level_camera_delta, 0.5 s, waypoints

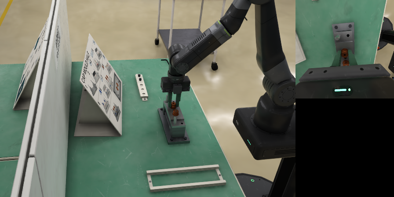R 142 817 1168, 0 100 0, 99 0 16, 22. Base. Camera 917, 2 56 83, 100 -4 0

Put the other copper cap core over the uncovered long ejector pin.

R500504500500500500478 B500500500
